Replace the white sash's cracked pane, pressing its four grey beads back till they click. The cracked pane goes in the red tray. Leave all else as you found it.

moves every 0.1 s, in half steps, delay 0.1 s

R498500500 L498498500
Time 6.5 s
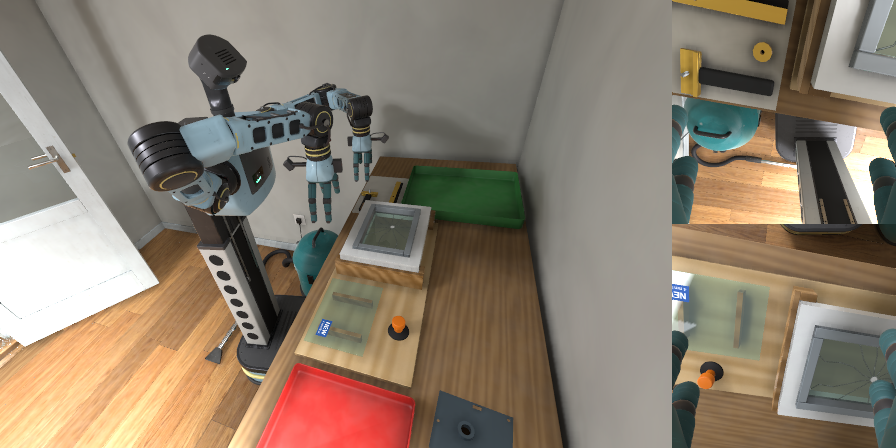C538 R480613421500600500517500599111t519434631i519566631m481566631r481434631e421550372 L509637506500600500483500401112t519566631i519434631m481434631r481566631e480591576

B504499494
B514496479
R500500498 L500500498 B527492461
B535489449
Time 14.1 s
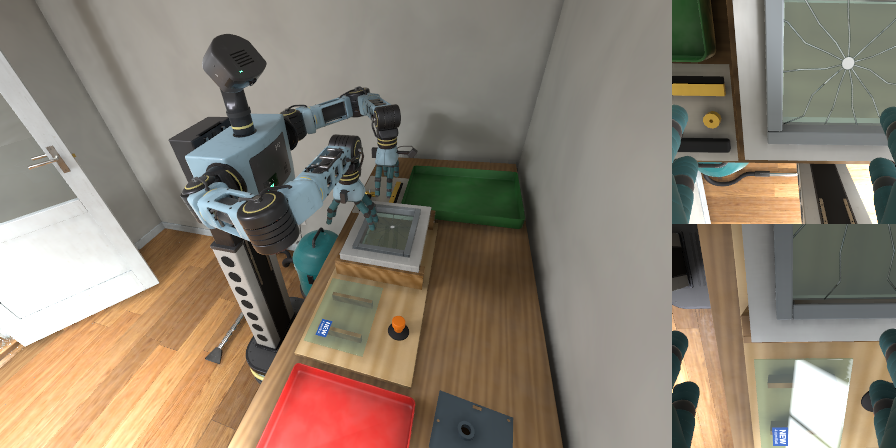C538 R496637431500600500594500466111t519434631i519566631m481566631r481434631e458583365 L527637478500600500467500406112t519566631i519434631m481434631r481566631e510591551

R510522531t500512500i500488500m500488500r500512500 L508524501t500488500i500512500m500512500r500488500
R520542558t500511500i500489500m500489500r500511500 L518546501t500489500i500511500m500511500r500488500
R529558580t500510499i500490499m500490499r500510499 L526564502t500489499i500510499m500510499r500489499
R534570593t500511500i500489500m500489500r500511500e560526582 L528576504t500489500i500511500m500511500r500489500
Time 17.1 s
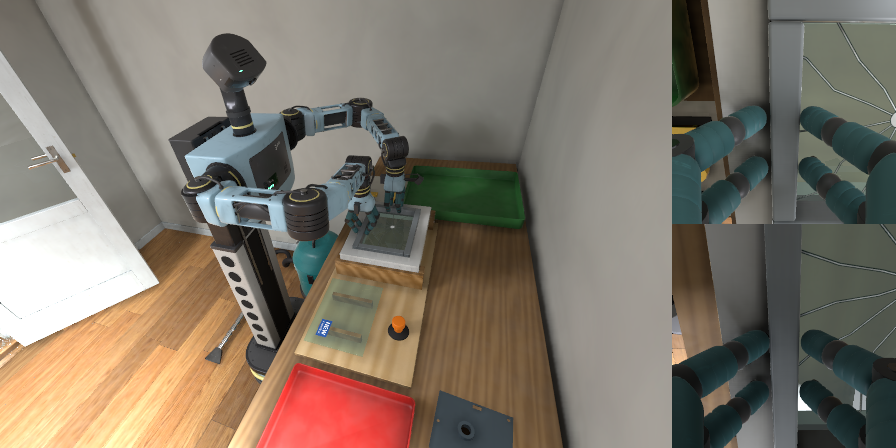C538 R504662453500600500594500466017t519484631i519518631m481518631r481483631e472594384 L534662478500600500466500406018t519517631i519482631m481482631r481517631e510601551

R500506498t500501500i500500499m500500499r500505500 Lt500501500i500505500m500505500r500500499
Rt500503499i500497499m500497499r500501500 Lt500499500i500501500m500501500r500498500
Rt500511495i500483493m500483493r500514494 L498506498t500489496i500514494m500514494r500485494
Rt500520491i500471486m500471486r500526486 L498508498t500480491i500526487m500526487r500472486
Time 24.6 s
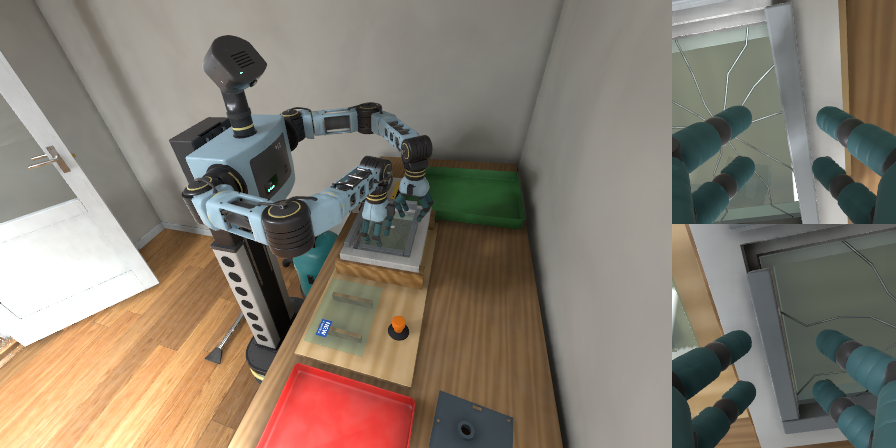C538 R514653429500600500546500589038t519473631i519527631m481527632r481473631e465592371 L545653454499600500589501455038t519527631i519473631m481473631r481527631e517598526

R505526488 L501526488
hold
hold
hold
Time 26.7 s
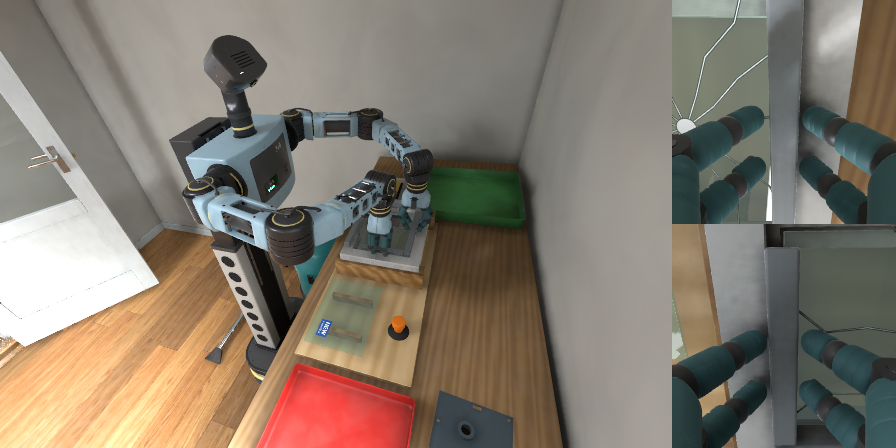C538 R516662427499600500534500594018t519483631i519517631m481517632r481481631e464597371 L546662451500600500594500465021t519518631i519481631m481481631r481518631e517602522

Rt500501499i500499499m500499499r500505500 L498504500t500495500i500505500m500505500r500494500
R498504502t500500499m500499499r500502500 Lt500499500i500501500m500501500r500498500
Rt500511496i500484493m500484493r500513495 Lt500491496i500514494m500514494r500485494
R498506500t500520491i500471485m500471485r500525487 L496506502t500483491i500527486m500527486r500473485
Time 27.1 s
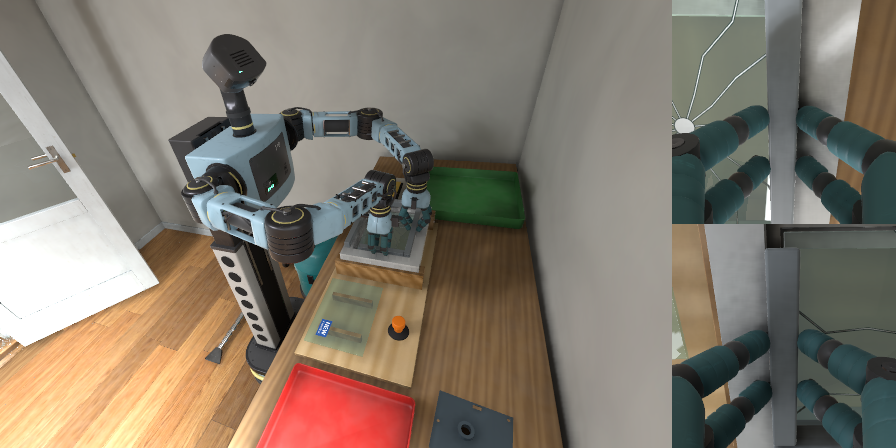C538 R515662427499600500534501594016t518484631i519516632m481516632r481484631e465596371 L546662451501600500594499466015t519515632i519483632m481483632r481515632e517601522

Rt500526487i500463478m500463477r500534479 Lt500477487i500535478m500535478r500465478
R498506500 Li500534479m500534479
R498510500t500524488 L498502502
R498514500 L498498502t500479489m500533480r500467480
R498516500 L498494502
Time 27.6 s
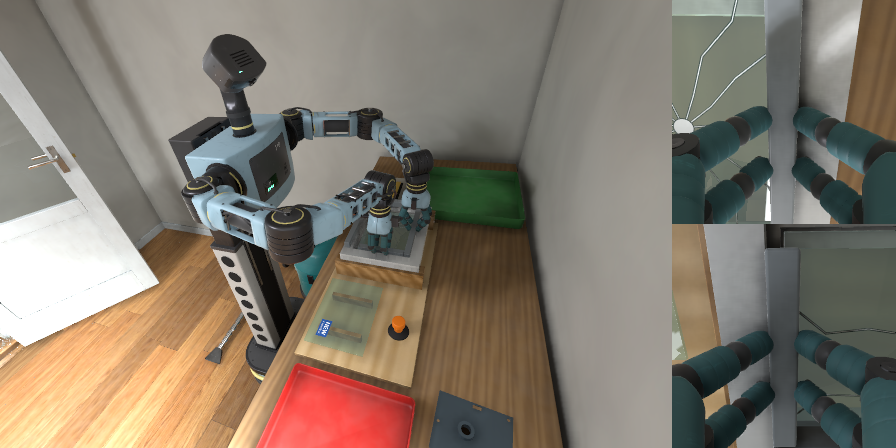C538 R515662427500600500534500594011t518486630i519514631m481514631r481486630e465596371 L546662451501600500594499466011t519513630i519485630m481485630r481513631e517602522

R498518500 L498492502
R498520500 L498488502
L498486500
L498490500
hold
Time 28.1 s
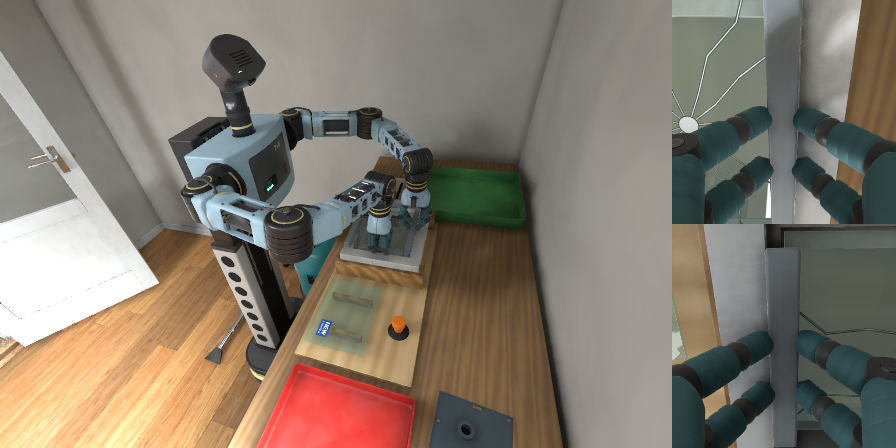C538 R515662427500600499534501594011t518486630i519514631m481514631r481486630e465596371 L545661451500600500594500466011t519513630i519485630m481486630r481513631e517601522

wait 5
L502500500
hold
hold
hold
R498514500 L500484500
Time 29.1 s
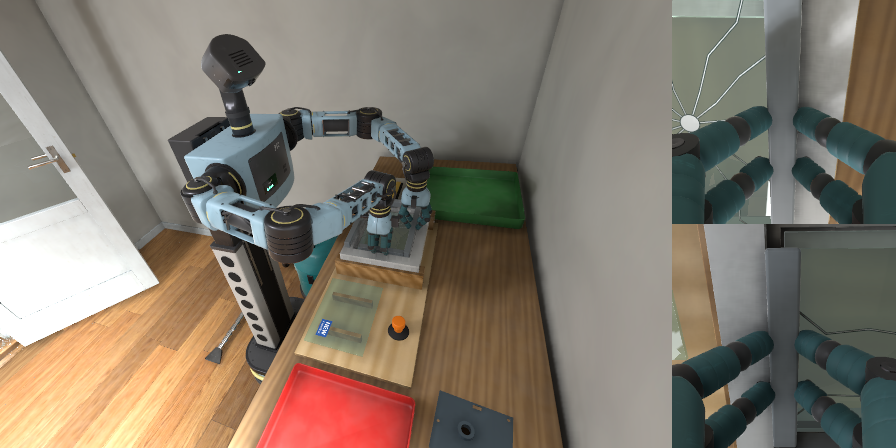C538 R515662427500600499534501594011t518486630i519514631m481514631r481486630e465596371 L546660451500600500594500466011t519513630i519485630m481485630r481513631e517601522

R498510500 L502474498
R498504500 L510474495
R498500500 L521486491
L529502488
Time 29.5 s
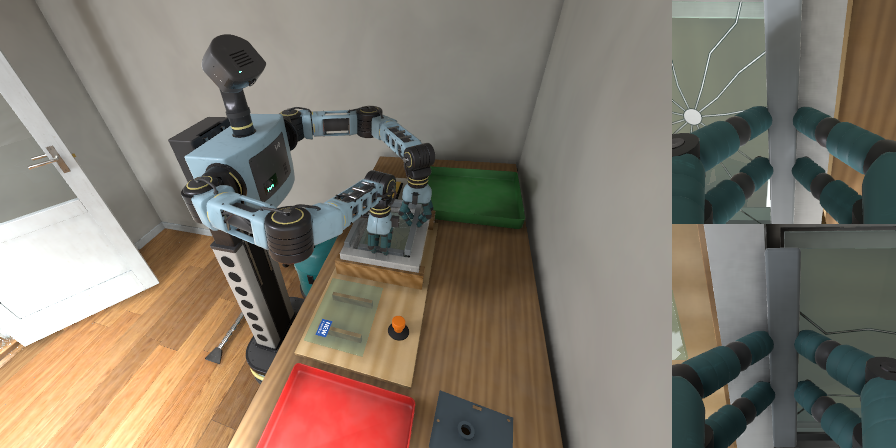C538 R515662427499600500534501594011t518486630i519514631m481514631r481486630e465596371 L547657451500600500594500466011t519513630i519485630m481485630r481513631e517600522

L531510488
R498500502 L523514492498500500500
L512512497
R498498502 L502512498
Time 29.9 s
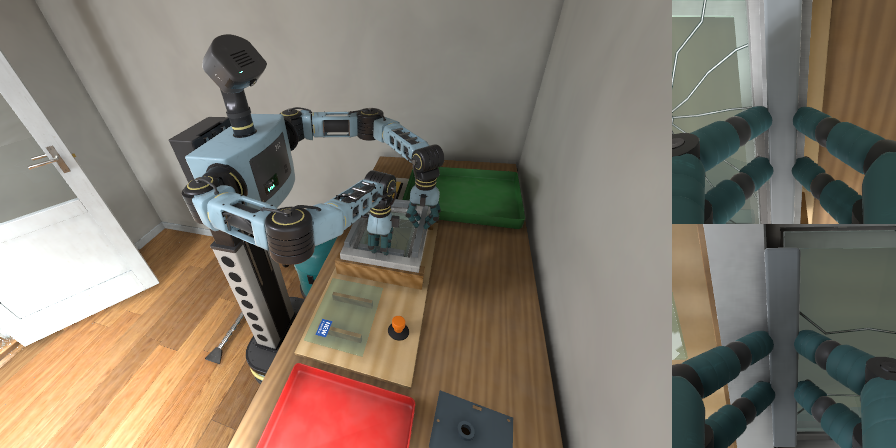C538 R516662427499600500534500594011t518486630i519514631m481514631r481486630e465596371 L552659449500600500594500466011t519513630i519485630m481485630r481513631e517600518

L498512500
R498494500 L498514500
R498492500 L498516500
R498488500
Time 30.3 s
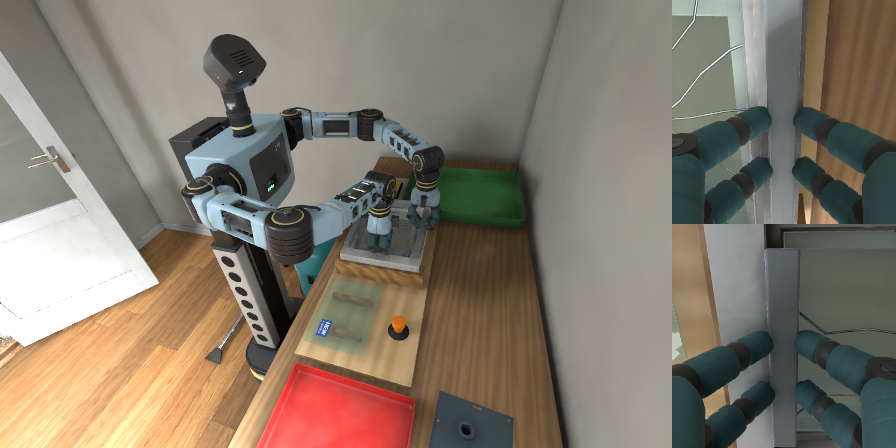C538 R515662427500600500534500594011t518486630i519514631m481514631r481486630e465596371 L552659449500600499594500465011t519513630i519485630m481485630r481513630e517601517

R500488500 L498516502
hold
hold
L498516500
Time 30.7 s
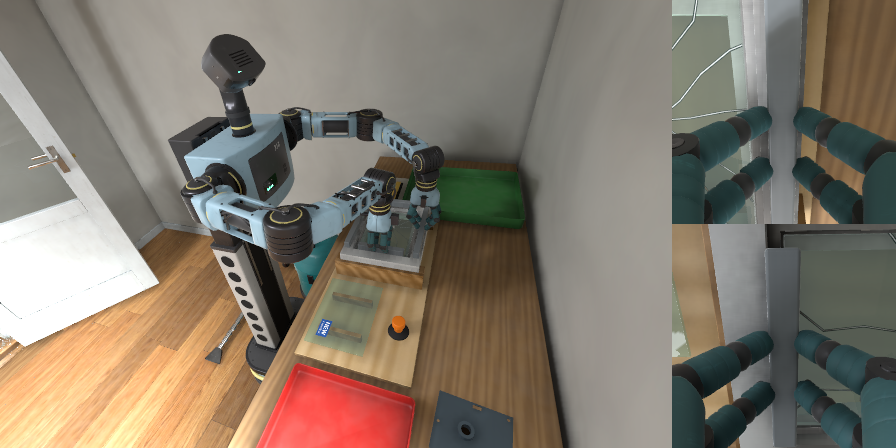C538 R515660427500600500534500594011t518486630i519514631m481514631r481486630e465596371 L552659449500600499594499466011t519513630i519486630m481486630r481513631e517601517

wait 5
R502500498
hold
hold
hold
R500486500t500522489i500468481m500467480r500529483 L498512500t500481490i500530483m500530483r500470482
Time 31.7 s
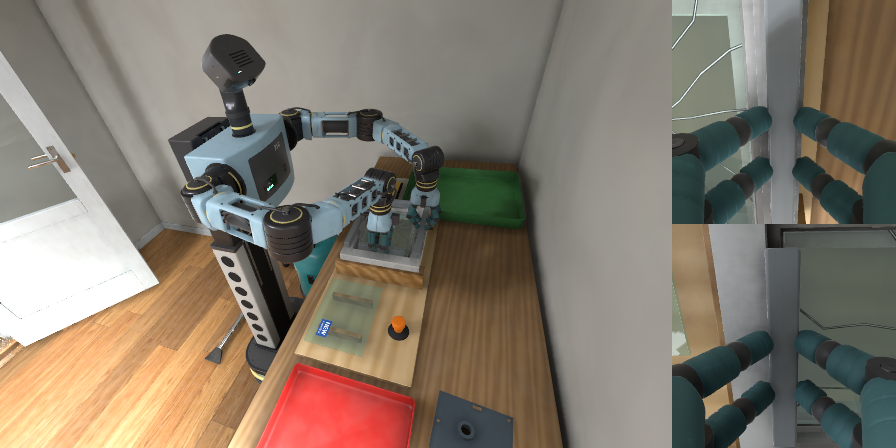C538 R516660427500600500534500594011t518486630i519514631m481514631r481486630e465596371 L552659449500600499594499466011t519513630i519486630m481486630r481513631e517601517

R498476498t500518492i500473486m500472486r500524488 L498508500t500484493i500525488m500525488r500475487
R495476490t500515494i500477489m500476489r500521491 L498504500t500487494i500521490m500521490r500479489
R491488479t500513495i500479491m500479490r500518492 L498502500t500489496i500518492m500518492r500481492
R488502469500498500500t500512495i500481492m500481491r500516493 Lt500490496i500516493m500516493r500484492
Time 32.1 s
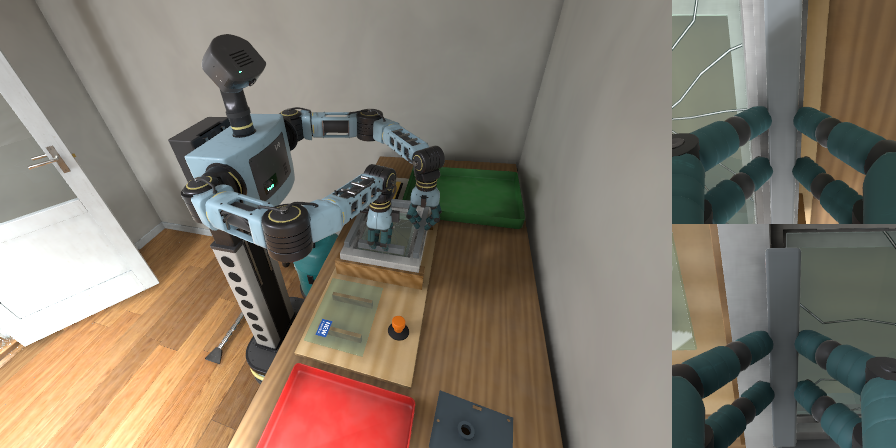C538 R515657426500600500534500594012t518486630i519514631m481514631r481486630e464595370 L552659449500600499594500465012t519513630i519485630m481485630r481513631e517601517

R486512467t500511496i500483493m500483493r500515494 Lt500491497i500515494m500515494r500485494
R488516475i500484493m500484493r500514494 Lt500492498i500514495m500514495r500486495
R493514487t500510497i500485494m500485494r500513495 Li500513495m500513495r500487495
Rr500512495 L498502502t500493497m500512495
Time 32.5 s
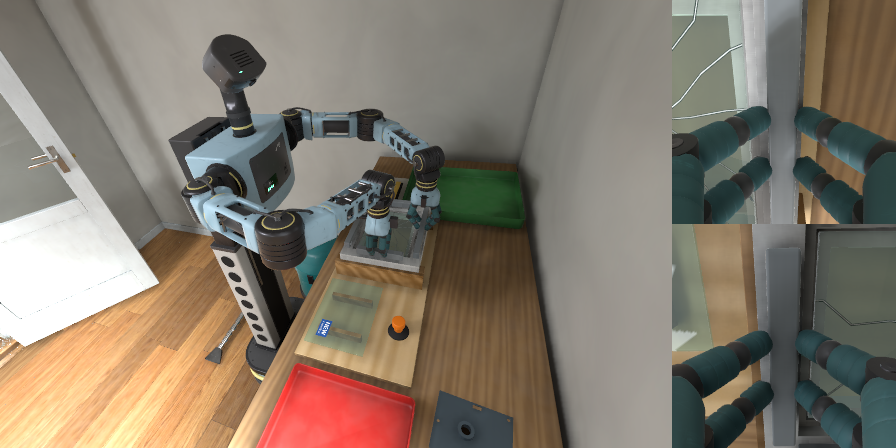C538 R514659421500600500534500594012t518486631i519514631m481514631r481485631e461595366 L552659449500600500594500466013t519514630i519485631m481485631r481514631e517601517

Rt500510497i500486495 Lt500493497i500512495r500488495
Rt500509497m500486495 Li500512496m500512496
Rr500512496
Rr500511496 Lm500511496
Lr500489496
Rt500505499i500493498m500493498r500506498 Lt500497499i500506498m500506498r500494498
Rt500501500i500501500m500501500r500501500 Lt500501500i500501500m500501500r500501500
R498500500t500498500i500502500m500502500r500498500 L498500502t500502500i500498500m500498500r500502500
R498498500t500496500i500504500m500504500r500496500 L498496502t500504500i500496500m500496500r500504500
R500488500t500489499i500510499m500511499r500489499 L498486502t500511500i500489500m500489500r500511500
R498472500t500487500i500513499m500514499r500487500 L498470502t500511500i500489500m500489500r500512500
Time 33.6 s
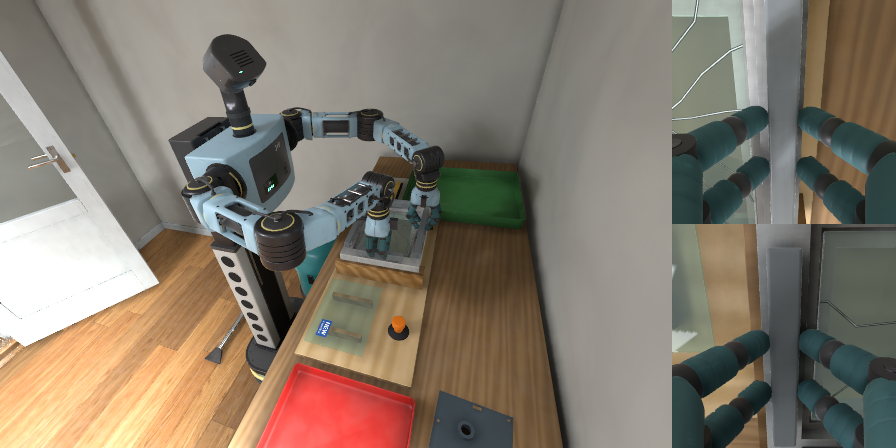C538 R514659420500600500534500594017t519483631i519517632m481517632r481483631e461595366 L552659449500600500594500466017t519516630i519482631m481483631r481516631e517601517

R499462482t500491499i500510499m500510499r500491500e489478489 L499458520i500492500m500492500r500509500
R503462452t500496500i500505500e493480491 L502454554i500497500m500497500e503476544
R508472418m500501500e468488468 L508458589t500501501r500501500
R513488395e462496463 L510466613
